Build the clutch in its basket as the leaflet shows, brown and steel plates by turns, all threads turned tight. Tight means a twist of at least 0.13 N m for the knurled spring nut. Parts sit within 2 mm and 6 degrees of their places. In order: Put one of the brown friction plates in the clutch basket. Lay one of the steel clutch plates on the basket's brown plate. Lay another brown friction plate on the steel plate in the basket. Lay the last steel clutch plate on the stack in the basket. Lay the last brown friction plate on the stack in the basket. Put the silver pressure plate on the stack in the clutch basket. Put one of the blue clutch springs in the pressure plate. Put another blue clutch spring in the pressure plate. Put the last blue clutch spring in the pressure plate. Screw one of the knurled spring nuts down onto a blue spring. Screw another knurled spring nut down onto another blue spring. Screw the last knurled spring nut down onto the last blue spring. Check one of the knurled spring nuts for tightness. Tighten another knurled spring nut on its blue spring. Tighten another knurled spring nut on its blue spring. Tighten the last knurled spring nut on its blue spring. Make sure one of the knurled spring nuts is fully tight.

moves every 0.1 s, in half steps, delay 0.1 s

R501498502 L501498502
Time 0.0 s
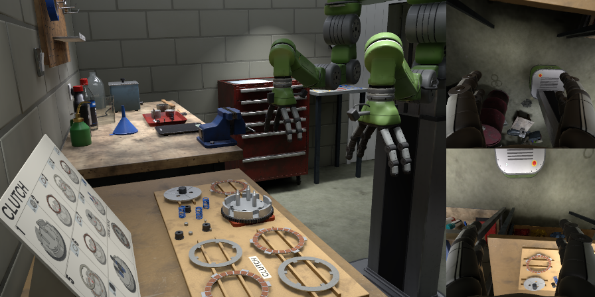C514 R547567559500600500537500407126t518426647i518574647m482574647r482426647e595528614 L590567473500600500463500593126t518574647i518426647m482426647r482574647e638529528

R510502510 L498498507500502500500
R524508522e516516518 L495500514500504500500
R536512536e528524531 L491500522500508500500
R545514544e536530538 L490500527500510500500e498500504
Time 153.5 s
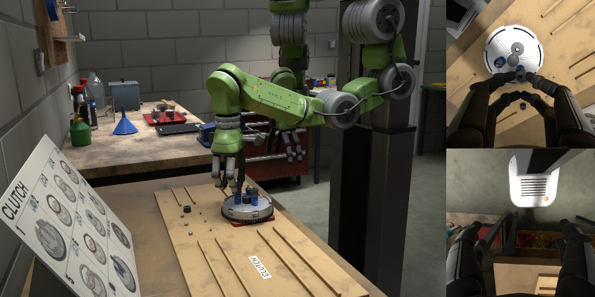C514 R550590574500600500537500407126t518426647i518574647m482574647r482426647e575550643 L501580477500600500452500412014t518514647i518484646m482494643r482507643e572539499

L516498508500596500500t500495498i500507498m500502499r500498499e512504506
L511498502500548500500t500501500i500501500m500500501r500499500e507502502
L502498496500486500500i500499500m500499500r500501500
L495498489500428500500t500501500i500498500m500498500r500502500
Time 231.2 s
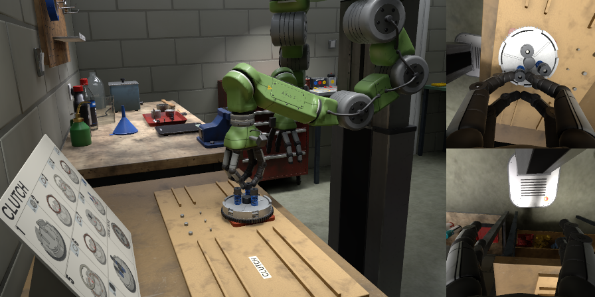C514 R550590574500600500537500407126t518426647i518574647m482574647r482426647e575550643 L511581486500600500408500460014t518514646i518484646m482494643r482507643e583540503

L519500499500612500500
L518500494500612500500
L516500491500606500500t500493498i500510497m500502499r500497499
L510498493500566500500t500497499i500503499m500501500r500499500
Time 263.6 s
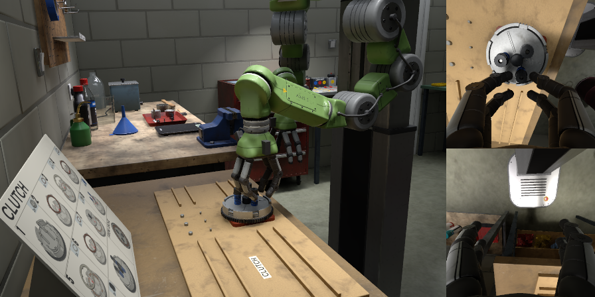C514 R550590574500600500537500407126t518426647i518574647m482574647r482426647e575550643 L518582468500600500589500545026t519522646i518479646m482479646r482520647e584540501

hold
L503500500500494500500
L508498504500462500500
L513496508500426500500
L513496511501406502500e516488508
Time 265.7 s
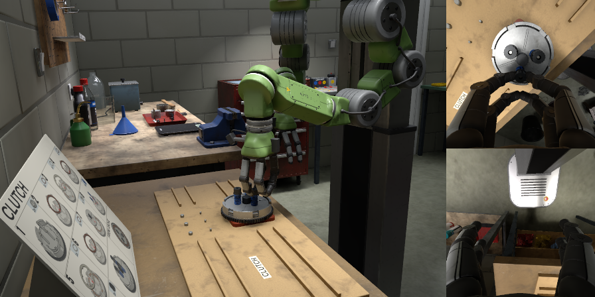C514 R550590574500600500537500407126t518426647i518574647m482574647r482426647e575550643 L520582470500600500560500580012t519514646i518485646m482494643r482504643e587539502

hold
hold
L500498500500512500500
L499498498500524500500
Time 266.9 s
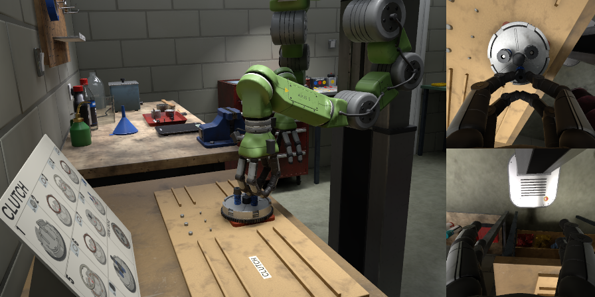C514 R550590574500600500537500407126t518426647i518574647m482574647r482426647e575550643 L519582469500600500581500559012t519514646i518485646m482494643r482504643e585540501

L497498500501528502500
L497498500501520502500
L500500500i501534481
hold
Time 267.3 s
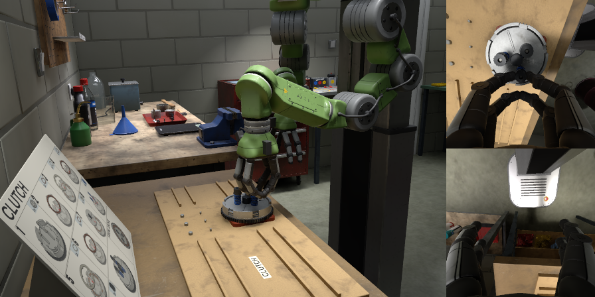C514 R550590574500600500537500407126t518426647i518574647m482574647r482426647e575550643 L518582468500600500589500545012t520514646i518486646m482494643r482504643e584541501

Li501534481
Lt499483492i501526487m500519490r500481489
Lt500494498i500510497m500507497r500493497
Lt500501500i500499500m500499500r500501500
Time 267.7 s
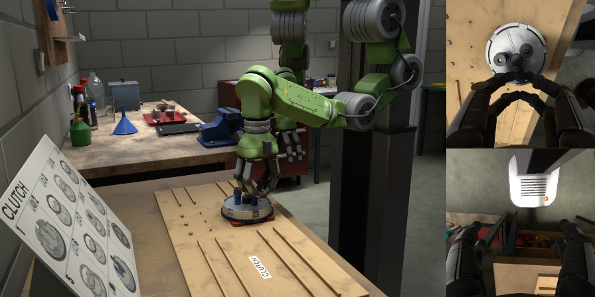C514 R550590574500600500537500407126t518426647i518574647m482574647r482426647e575550643 L518582468500600500589500545013t519514646i518485646m482494643r482504643e584541501

Lt500501500i500499500m500499500r500501500
Lt500501500i500498500m500499500r500501500
Lt500502500i500498500m500498500r500502500
Lt500506499i500495499m500493500r500507500
Lt499506500m500490502r500511502
Lt499503500i500497500m500490502r500511502
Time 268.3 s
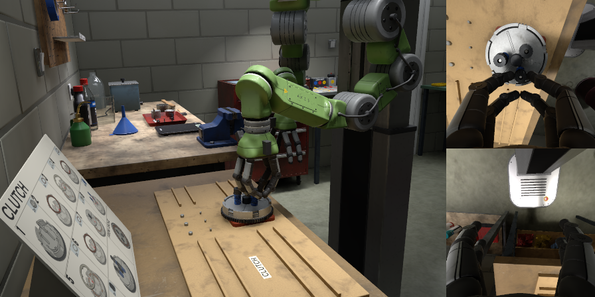C514 R550590574500600500537500407126t518426647i518574647m482574647r482426647e575550643 L518582469500600501590500544021t520518646i518481647m482490644r482508644e584541501

Lm500493502r500509502
Lm500496501
Lm500497501
hold
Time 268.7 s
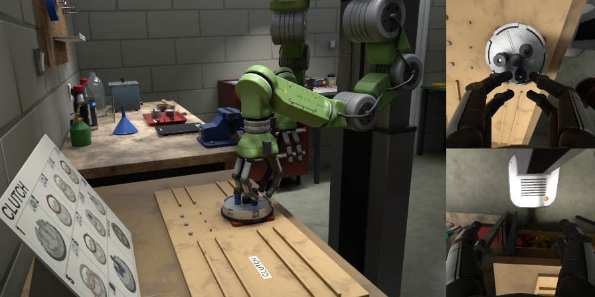C514 R550590574500600500537500407126t518426647i518574647m482574647r482426647e575550643 L518582468500600500590500544027t519521646i518478647m482481646r482519646e584541501

hold
L505496504500460500500
L510496507500422500500
L513496511499404498500e517486510
L511498512499408498500t500498501i500503500m500503500r500498501e513496508
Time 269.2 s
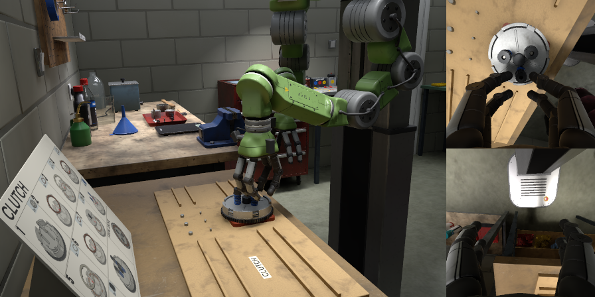C514 R550590574500600500537500407126t518426647i518574647m482574647r482426647e575550643 L519581469500600500575500566027t519521646i518478647m482479647r482520646e586539501

L506500508500440500500t500496501i500505500m500505500r500496501
Lt500495500i500506500m500505500
Lt500494500i500506500m500505500r500494500
L500500500500502500500t500494500i500506500m500505500r500494500
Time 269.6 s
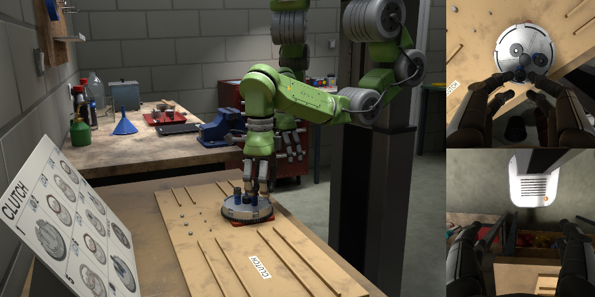C514 R550590574500600500537500407126t518426647i518574647m482574647r482426647e575550643 L520581471500600500540500592020t519518647i518482647m482483647r482518647e587538502

Lt500499500i500500499m500505500r500494500
L500500500500502500500i500500499m500505500r500495499
L500502500500502500500t500490496i500515494m500511495r500488495
L502502499500504500500t500481491i500527487m500522488r500478487
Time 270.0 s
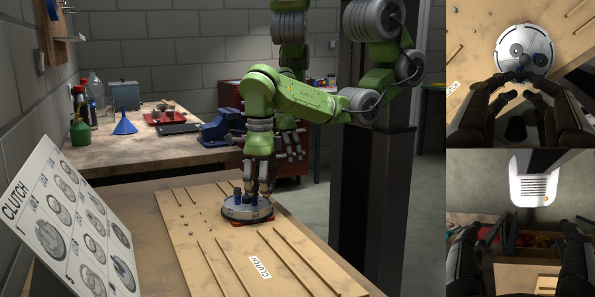C514 R550590574500600500537500407126t518426647i518574647m482574647r482426647e575550643 L520581471500600500541500591017t519516647i518483647m482488647r482511647e587538502

L502500499500510500500t500474487i500536481m500529482r500471482
L500500497500516500500m500525484r500475484
L499498496500522500500m500524485r500476485
L498498497500524500500t499476488
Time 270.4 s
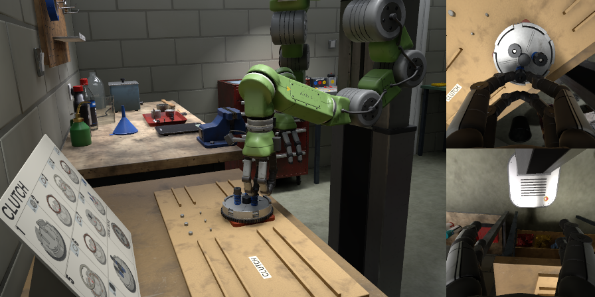C514 R550590574500600500537500407126t518426647i518574647m482574647r482426647e575550643 L520582470500600500546500589012t519514646i518485646m482495643r482505643e587539502

L498500497500526500500
L499500498500524500500
L499498498500516500500
hold
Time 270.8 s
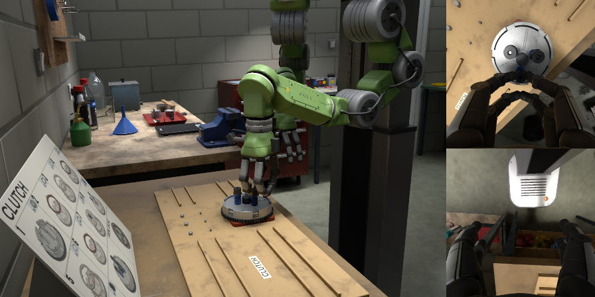C514 R550590574500600500537500407126t518426647i518574647m482574647r482426647e575550643 L520581470500600500561500579012t519514646i518485646m482495643r482505643e586539502

hold
hold
hold
hold
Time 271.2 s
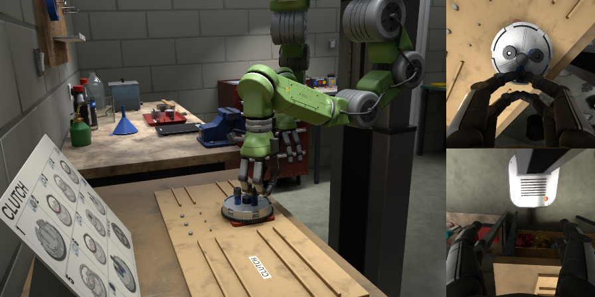C514 R550590574500600500537500407126t518426647i518574647m482574647r482426647e575550643 L519581470500600500563500578012t519514646i518485646m482495643r482505643e586539502

L499500498500514500500
L499500498500524500500
L498500497501530502500
L498500497501528502500
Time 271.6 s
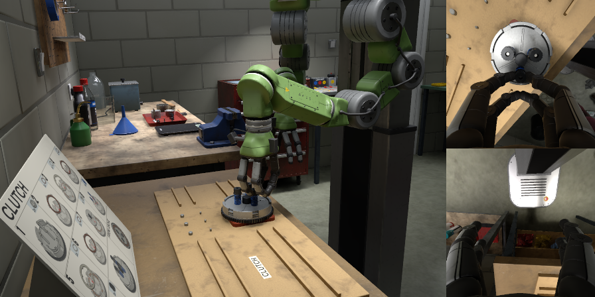C514 R550590574500600500537500407126t518426647i518574647m482574647r482426647e575550643 L519581469500600500569500572012t519513646i518485646m482495643r482505643e586540502

L499498498500518500500
hold
hold
hold
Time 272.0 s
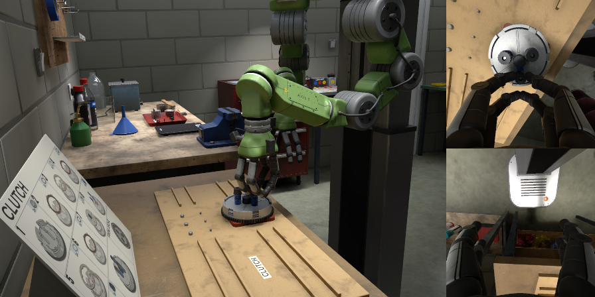C514 R550590574500600500537500407126t518426647i518574647m482574647r482426647e575550643 L518581469500600500578500563011t519513646i518486646m482495643r482505643e585540501

hold
hold
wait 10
L502500496498512501500
L501500494498524501500
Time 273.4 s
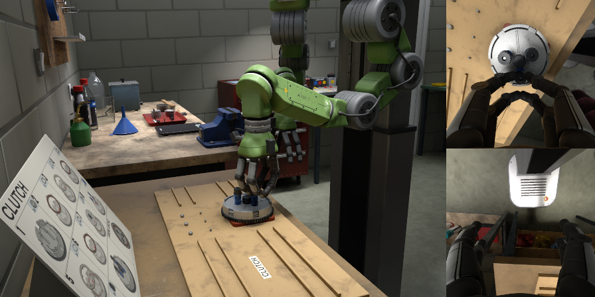C514 R550590574500600500537500407126t518426647i518574647m482574647r482426647e575550643 L518581469500600500578500563011t519513646i518486646m482495643r482505643e585540501

L499498496500530500500
L499498496500528500500e496496498
L501500494500518500500
hold
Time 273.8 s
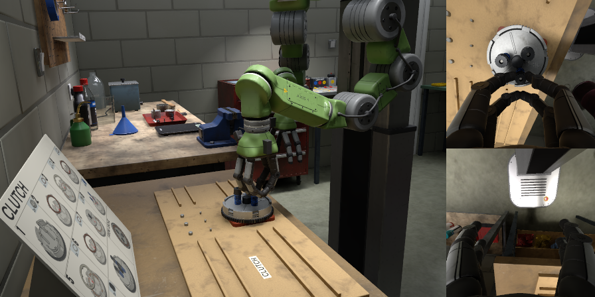C514 R550590574500600500537500407126t518426647i518574647m482574647r482426647e575550643 L518582469500600500588500547011t519513646i518486646m482495643r482505643e584541501

hold
hold
hold
hold
